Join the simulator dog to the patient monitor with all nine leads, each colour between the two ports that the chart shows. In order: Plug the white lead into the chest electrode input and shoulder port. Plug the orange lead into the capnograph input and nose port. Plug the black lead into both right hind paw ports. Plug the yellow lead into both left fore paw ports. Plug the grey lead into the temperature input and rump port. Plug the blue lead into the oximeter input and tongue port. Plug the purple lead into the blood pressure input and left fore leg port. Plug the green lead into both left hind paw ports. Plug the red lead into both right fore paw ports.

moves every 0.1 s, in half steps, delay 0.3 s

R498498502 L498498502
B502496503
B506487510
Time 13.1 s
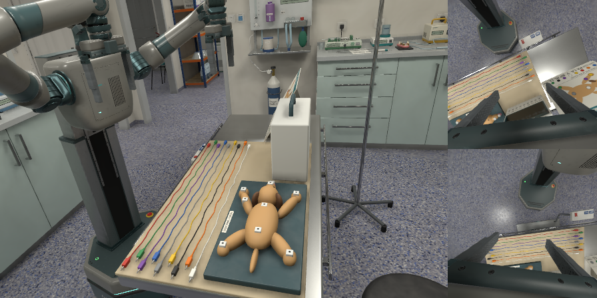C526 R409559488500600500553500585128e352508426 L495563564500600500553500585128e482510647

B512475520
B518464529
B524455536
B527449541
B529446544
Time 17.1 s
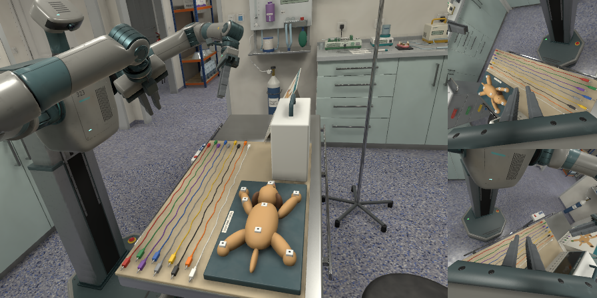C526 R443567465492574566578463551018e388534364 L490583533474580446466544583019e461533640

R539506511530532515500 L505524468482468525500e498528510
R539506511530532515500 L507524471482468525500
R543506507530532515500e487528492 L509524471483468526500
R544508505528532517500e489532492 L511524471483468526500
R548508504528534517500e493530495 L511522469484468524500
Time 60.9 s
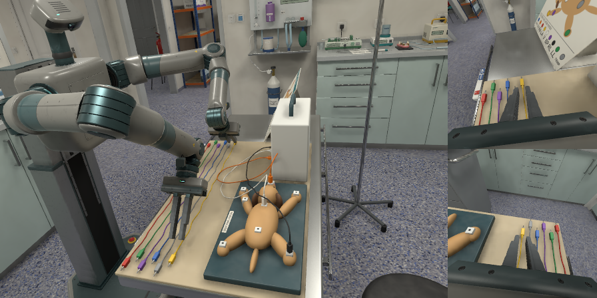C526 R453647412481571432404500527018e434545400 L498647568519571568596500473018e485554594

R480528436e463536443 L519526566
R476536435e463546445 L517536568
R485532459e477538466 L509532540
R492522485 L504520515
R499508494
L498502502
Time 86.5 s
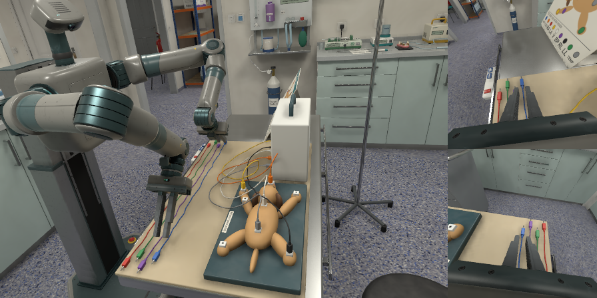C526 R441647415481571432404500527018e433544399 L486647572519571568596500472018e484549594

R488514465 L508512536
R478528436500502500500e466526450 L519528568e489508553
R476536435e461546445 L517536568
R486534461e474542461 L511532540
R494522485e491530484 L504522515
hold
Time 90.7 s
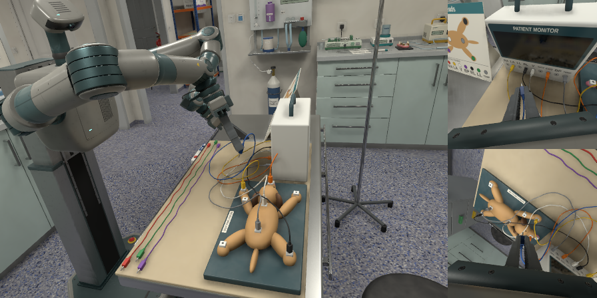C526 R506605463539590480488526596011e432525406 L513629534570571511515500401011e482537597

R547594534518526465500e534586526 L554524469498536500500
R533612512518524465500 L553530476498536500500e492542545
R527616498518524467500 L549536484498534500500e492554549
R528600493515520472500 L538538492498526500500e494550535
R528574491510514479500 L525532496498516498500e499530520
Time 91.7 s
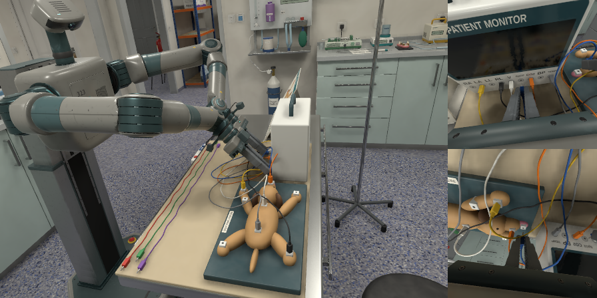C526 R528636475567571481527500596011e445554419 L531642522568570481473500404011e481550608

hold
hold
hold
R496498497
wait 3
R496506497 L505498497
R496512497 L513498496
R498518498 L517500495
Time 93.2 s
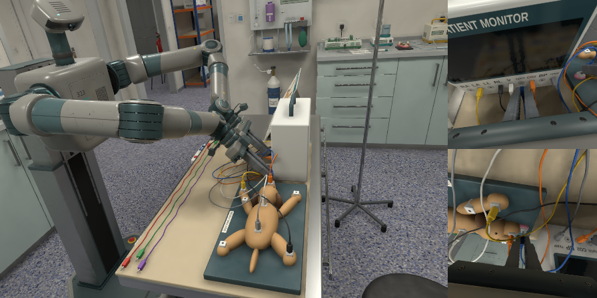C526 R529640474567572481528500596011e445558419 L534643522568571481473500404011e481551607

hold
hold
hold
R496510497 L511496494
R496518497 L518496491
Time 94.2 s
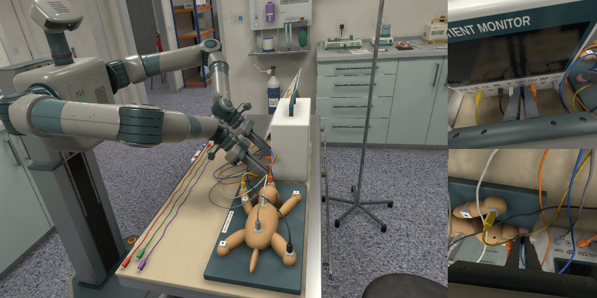C526 R529642474569569480528500596011e445561419 L537643521567572481473500404011e482551606

R496502499 L503496496
R496496499 L498496498
R496494497 L494496499
R496492497e500490500
hold
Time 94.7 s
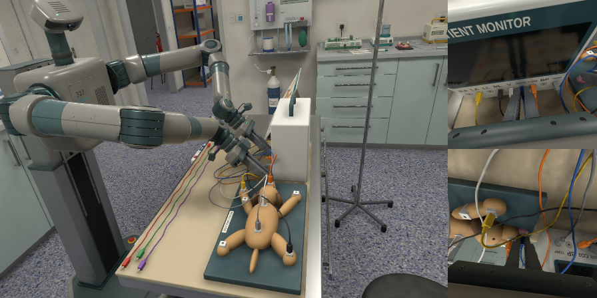C526 R529643474568570480528500596011e445562419 L537643521567572481473500404011e482551606

hold
hold
hold
L494494499
hold
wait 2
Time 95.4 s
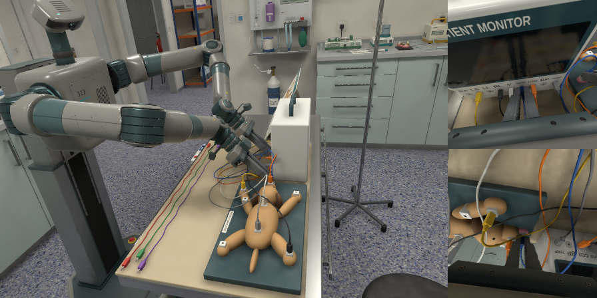C526 R529643474567572481527500596011e445561419 L537643521568571481473500404011e482551606

hold
R496492499498500498510 L494494499500502498510
R496492499498500498507 L494494499500502498507
L496496499500500500500
hold
R490494500500500502500 L494496501
R473474506499498504500 L481482505
R453446512496492510500 L468464509500494498500
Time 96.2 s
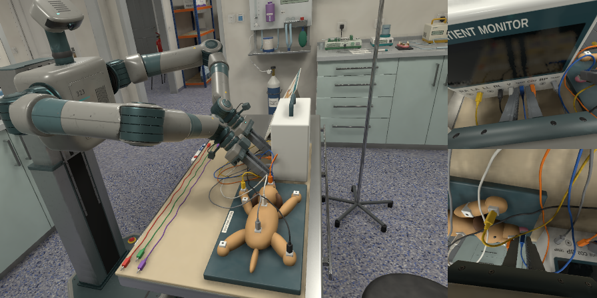C526 R529642474568571481527500596018e445560419 L536642521568570480472500404018e481551607

R440420516491484519500e493422493 L456452511500482498500
R438402516485478528500e490398498 L451444512500472500500
R445392513482474532500e487390506 L452440510500466500500e508466467
R452386508482474533500 L456436511500464500500e507462461
R453386500482474535500 L460434509502464500500e506456452
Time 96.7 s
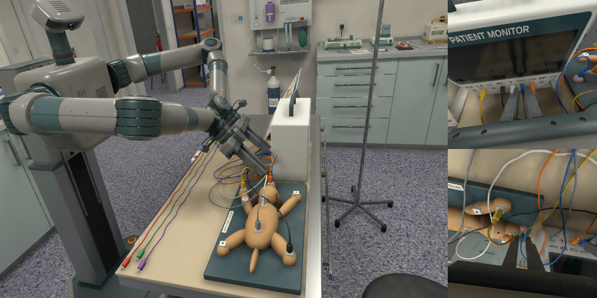C526 R523635476565574482523504597018e444553417 L532638522569570483477500403018e481549608

R443394486482474535500 L460434511502464500500
R426414469482474535500 L455438515502464500500
R411440450482474533500 L450448522500464500500
R401468437482474533500 L443462527500464500500
R398486430482474533500 L437478534502462500500
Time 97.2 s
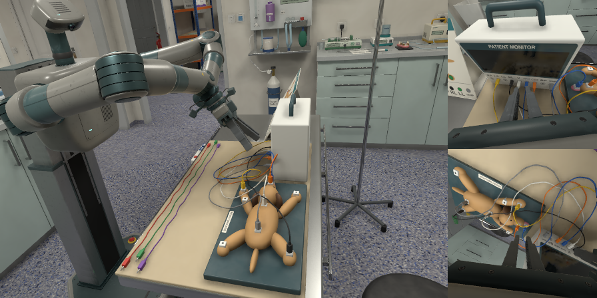C526 R511611477549585482500521598018e440529417 L523624525571571501503500400018e482540600

R397498426482474535500e462482451 L435490538502464500500
R397502426482474535500 L434500540502464500500
R397502426482474535500 L434504542500464500500e503492460
R397502426480474535500 L434508542500464500500e498470449
R397502426480476533500 L434508542502464500500e497456449
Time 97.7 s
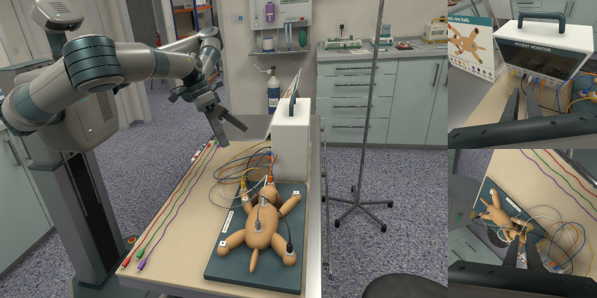C526 R491603464530593477473531591018e431520406 L510617531568571521530500405018e482537593

R395504425482476533500 L434510542502462500500e499476455
R397504426482474535500 L434510542502462502500e497480457
R397506426482474535500 L436512542500462502500e496482463
R399508426480474535500 L438514542500464500500e499494469
R401518424480474533500 L440522545500464500500
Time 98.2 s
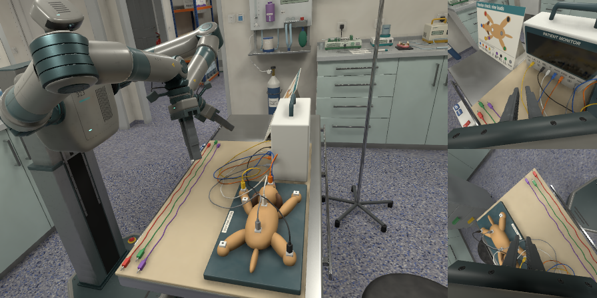C526 R468604447513594468448533578018e422517396 L496619540560570538555499416018e482531584

R409534426480474535500 L446530546502464500500
R421556430482474535500 L454538547502464502500
R436578434482476535500 L462546546500464502500
R451592439482476533500 L472554544500464500500
R465602445480474533500e541570509 L483560542500464500500
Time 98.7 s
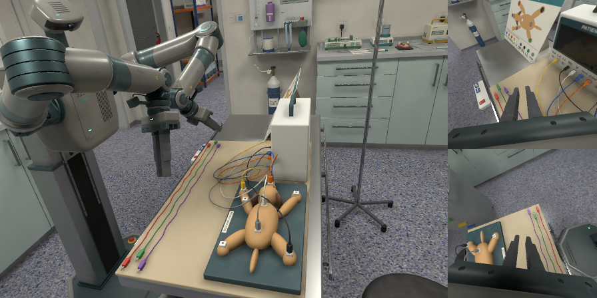C526 R447607430497590456425527560018e414518388 L482623550547570553576499435018e483532579

R472606451480474533500e548574518 L492564537500466500500
R475608453481474531500e549578522 L496564536500466500500
R477600458483476530500 L499560530500470500500
R480582464488480522500 L500548524500478500500
R484560473493486515500 L499534518
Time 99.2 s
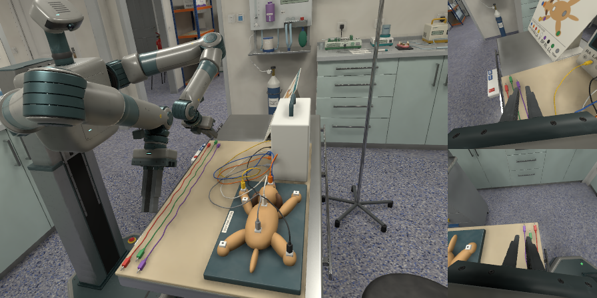C526 R436628416484579441409512541018e420533387 L477635559530570564591500458018e485543582

R489538482 L498522512498496500500
R493520491 L497512506
R496508497
hold
hold
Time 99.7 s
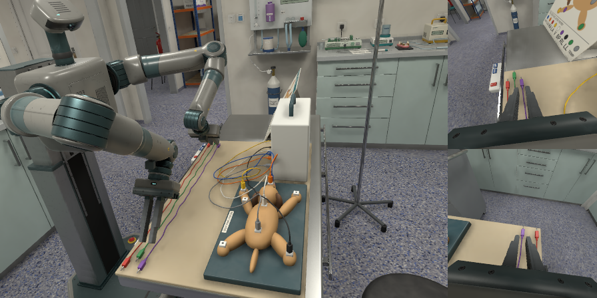C526 R433645408480571432404500527018e426546390 L477646564519570568596500473018e486551586

L500498502
hold
hold
hold
R500498502
R499500504498500500500
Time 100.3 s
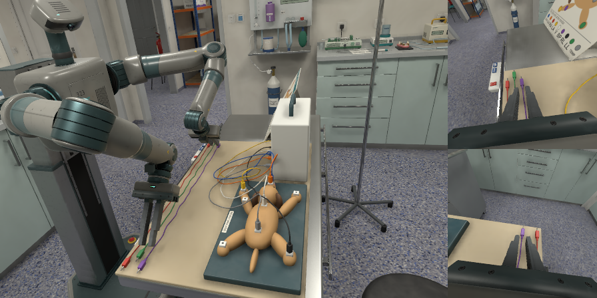C526 R432647408481571432404500527018e426547389 L477647565519571568596500473018e486552586

hold
hold
hold
R488512465 L508514536
R480526436 L517528568
R478534436 L517538570
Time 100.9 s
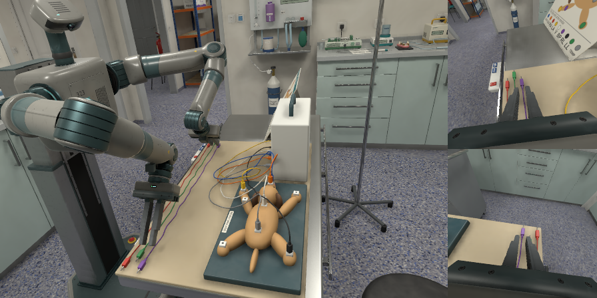C526 R433647408481570432404500527018e427547390 L477647565519571568596500473018e486552586

R486532463 L509534542e496518526
R494522487 L503522517
L501510504
R498502500
hold
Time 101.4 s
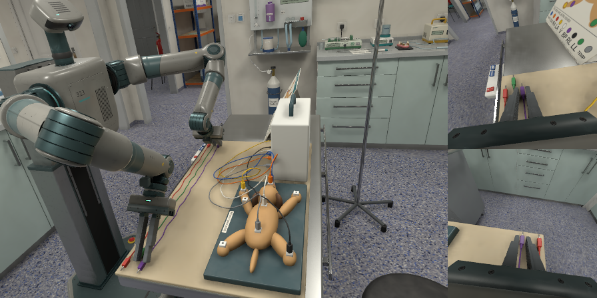C526 R430653398481570432404500527018e421550383 L480653575519571568596500473018e484555595

hold
R498498500500500500482 L498498500500500500482
R500498500
hold
hold
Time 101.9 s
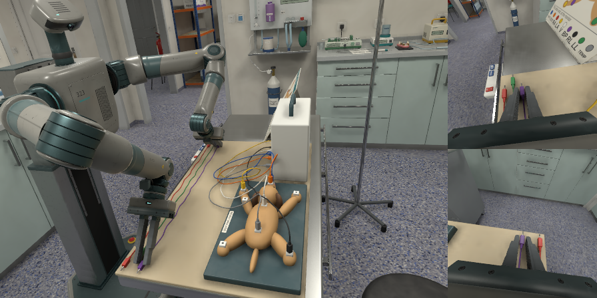C526 R430654398481570432404500527018e421551383 L480654575519571568596500473018e485555595

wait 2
R506472503503500496500 L505478493500504500500
R515444505507502495500 L514456486500508500500
R527412507516508487500e452424470 L522432477500520500500
R532394505526514480500e424412455 L527420474500532500500
R535382506531516475500e403412447 L530416469500540498500
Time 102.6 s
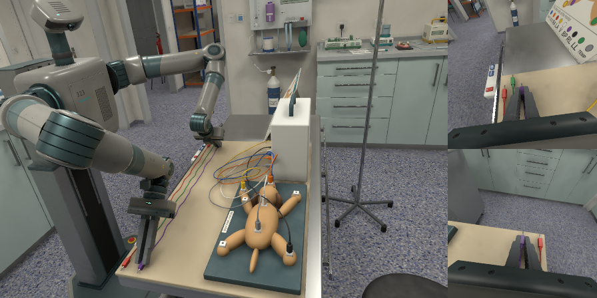C526 R430653398481571432404500527011e421551383 L481653575520571568596500472011e485554595

R537380508533516473500e397428448 L530416467500542498500
R539382511533516473500e398438454 L533422459500542498500
R544384514533516473500 L535430451502542500500
R555394523535518473500 L537444439502542500500
R567406538535518473500 L536458429500542500500
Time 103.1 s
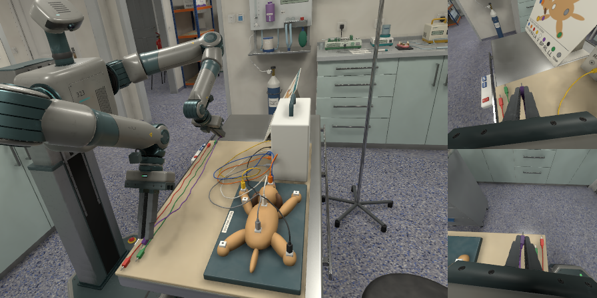C526 R438630400487585448407508537011e403533373 L487637569535571561587500450011e483541595

R580430554533516473500 L536476419498544500500
R588454568533516473500e509494506 L534490417498544500500
R593476577533516471500e523502510 L531502414500544500500
R594488581535516471500e527512509 L529508414500542498500
R594496583535516471500e533520510 L527510411500542500500
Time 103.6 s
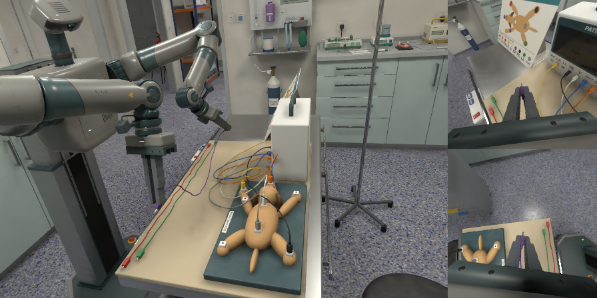C526 R451608406501597474416515552011e389525368 L495625554553571547566500425011e481530590

R594500583535516471500e533526508 L527510413498544500500
R593500585534518469500e533528508 L529510414498544500500
R595500585534518469500e535532508 L529512414498544500500e504518487
R593510585535516471500e537540508 L532514416498544500500e508534501
R590522580535516471500e537550508 L536516419498544500500e509534508
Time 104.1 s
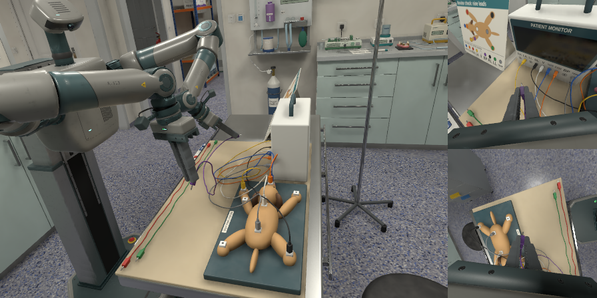C526 R472605423519598499427515566011e395526370 L503626534565571527538501407011e482530581

R577552570535516471500e529568499 L545520426498544500500
R562580555536516470500e516586489 L554524432498544500500e506536525
R541604535536516470500 L563532450498544500500e506552548
R529612523533516471500 L569538465498542500500e506556562
R523602520528514476500 L560544482498536500500e504560561
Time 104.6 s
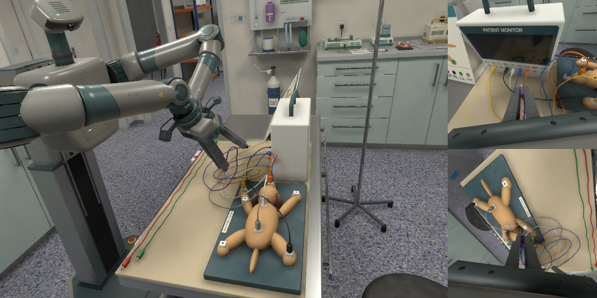C526 R493608441540589519439510579011e403535372 L511630515571571504505501400011e484534580

R525580522521510481500 L546544492498528500500e502564549
R521552520514506488500 L529536499e502554537
R514530514 L516524503e501536518
R507512507 L506510503e501516506
hold
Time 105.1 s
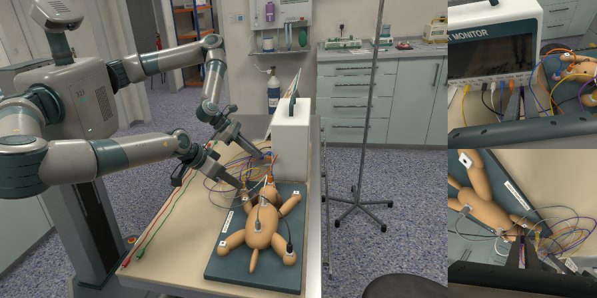C526 R502630447559574533450501587011e402557368 L525639507568571483476501403011e485546590

hold
hold
hold
hold
hold
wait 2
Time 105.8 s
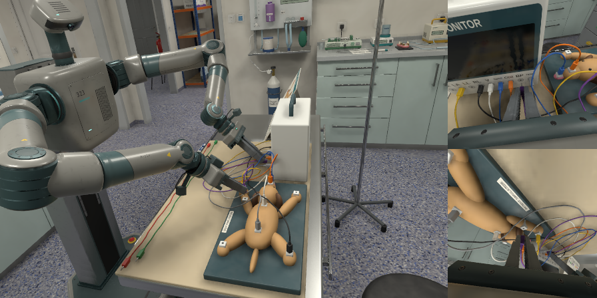C526 R504634449561571534451500587011e403562369 L527643507568571481473500404011e485550593

R498506502500500498500 L506500501
R498514502501500496500 L514500498
R498520502 L519500497
R498518500 L519498497
R498516500 L515498496
R498514502 L515498496
hold
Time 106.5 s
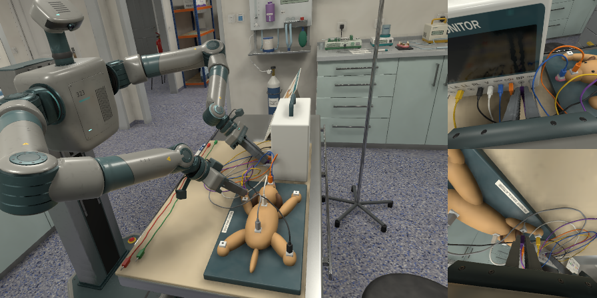C526 R504637449562570535451500587011e403565369 L529643507568571481473500404011e485550592

hold
hold
hold
R498512502 L511496498
R498520502 L517496493
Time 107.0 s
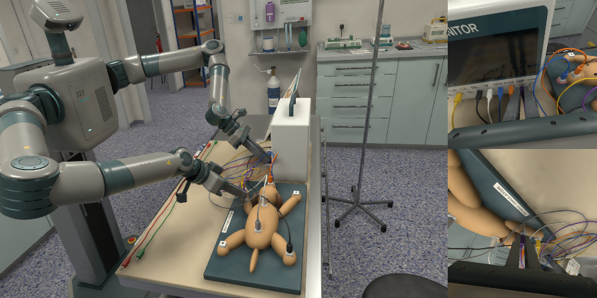C526 R504639449563569535451500587011e403567369 L531643506568571481473500404011e485550592

R498526502 L522496492
R498530502 L524496492
R498530502
R498522502
R496512501 L509496497
R496504501 L502496498
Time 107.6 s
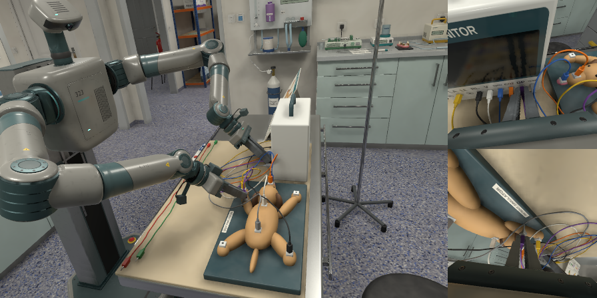C526 R504641449564569535451501587011e402569369 L533643506567572482473500404011e485550591

R496498501 L498496500
R496494501 L494496501
hold
hold
hold
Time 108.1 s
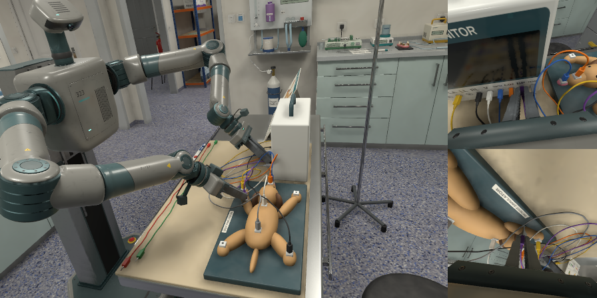C526 R504641449563569535451500587011e402569369 L533643506567571481473500404011e485550591

R498494500500500500510 L494496501500502500510
R496494499500500500507 L494496501500502500507
R496494499
hold
R490490498 L491490503500498500500
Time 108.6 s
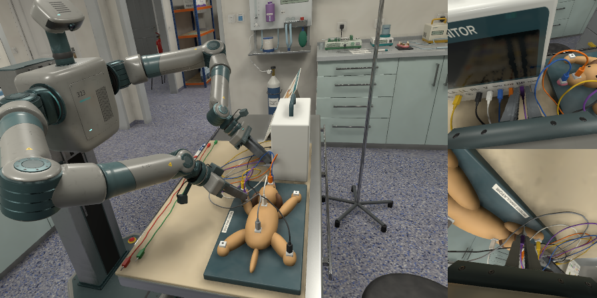C526 R504641449562570535451500587019e403568369 L532643506568571481473500404021e485550591

R473472489495498503500 L476474508500496500500
R457446479488494508500 L455450513500486500500
R446422473477488516500e491394494 L440432518500474500500e499480492
R446406473470486523500 L436418518500464498500e498450461
R451398478467484529500 L440410518500458500500
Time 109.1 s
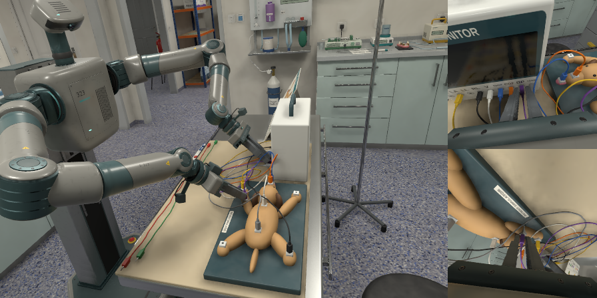C526 R502639448562571534451500587018e401566368 L531641506568571481473500404018e485549592

R454394482464484530500 L445410525500456500500
R452394484464482530500 L441422539500456500500
R439404490464482530500 L433444558502456500500
R420422493465482529500e509414532 L429468573502456500500
R402448494465484529500e505424529 L429488581502454500500
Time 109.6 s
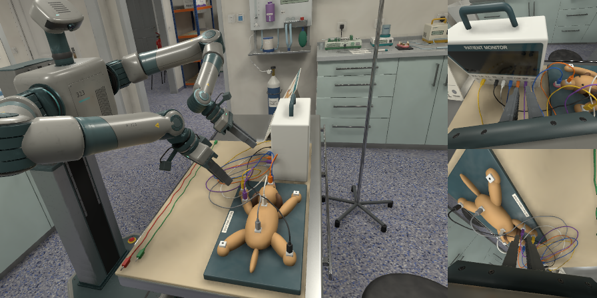C526 R491619442547585523442510581018e400542369 L518624510571571499499499400018e484538586

R390472493464484530500e505436529 L431500586500454500500e502500490
R385490495464484530500e511448530 L430508588500454500500e497486483
R383500494464484530500e517456531 L430510588502456500500e495478483
R383506494465484529500e523460534 L430510588502456500500e491470480
R384512492464484530500 L430510588502456500500e496482489
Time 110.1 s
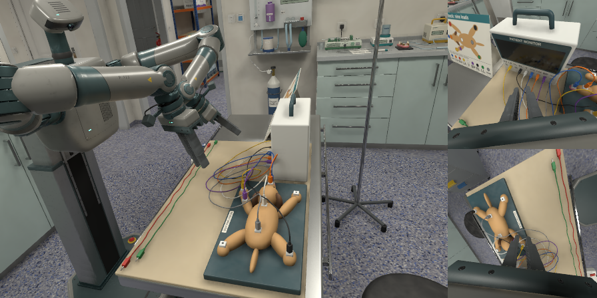C526 R473604439525597504429516569018e400523375 L503617525567571522532499405018e483534583

R388524489464482530500 L430512590502454500500e497484495
R398540481464482530500 L430514590502454500500e496484497
R413562473464484530500 L434518588500454500500e497494506
R431580464465484529500 L439526587500454500500
R450592459465484529500 L447542584500454502500
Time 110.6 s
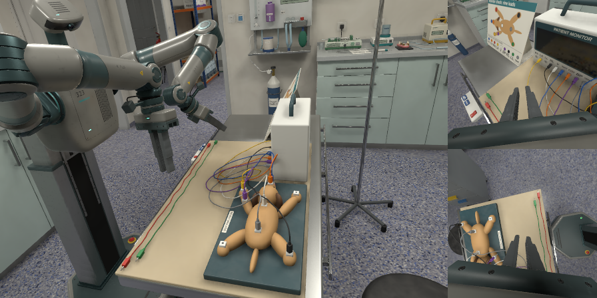C526 R448606437505598479418516554018e404514381 L488619544556571543561499421018e482529581

R465598458465484529500 L458558580502456502500
R475600457465484529500 L472574572502456502500
R477600456465484527500 L483586564500456500500
R479594458469484525500e571596549 L493584552500460500500
R480582464474486520500e549604524 L497572540500470500500
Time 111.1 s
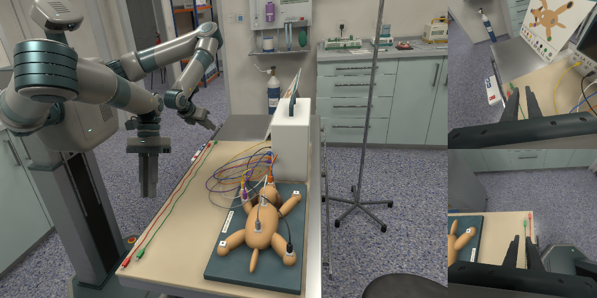C526 R434624429489587453409510539018e419521391 L475627563538571559584499446018e483533586

R484562473484490513500e528588513 L499554528500480500500
R489542482 L497534516e501534518
R494522489 L499518508e500528514
hold
hold
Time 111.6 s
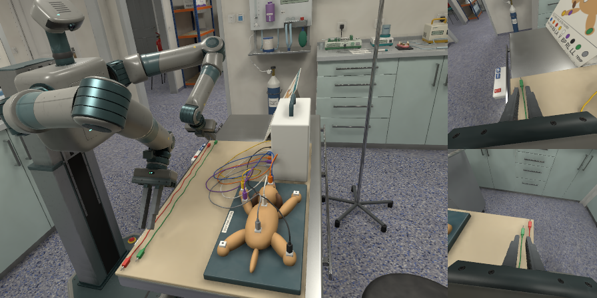C526 R430644420480572433404500528018e433542400 L474644574520570568596500471018e484548593

hold
hold
R498498502498500500500
hold
L498498498
hold
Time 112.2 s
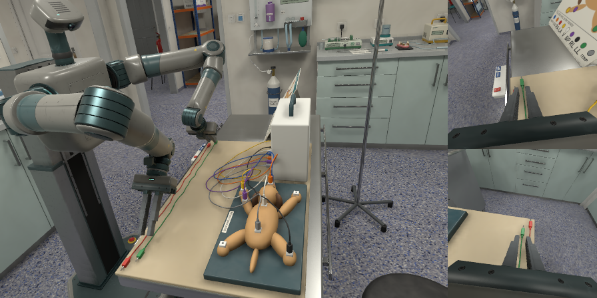C526 R429647418481571432404500527018e434545399 L474647575519571568596500473018e484551595

hold
hold
hold
R488514463 L508512536
R481528434 L517526566
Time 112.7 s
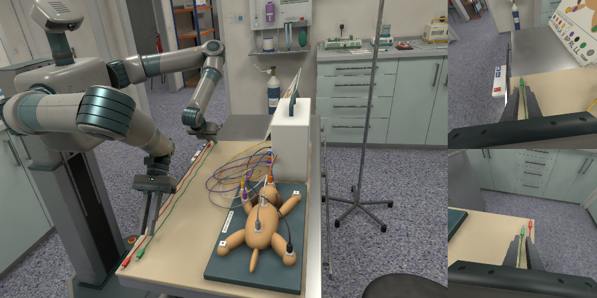C526 R429647419481570432404500527018e434545400 L474647575519571568596500473018e484551595

R479536434e456534436 L517534568
R486532461e466544450 L509532540
R494522485e481538470 L504522515
R497512493
R498502498
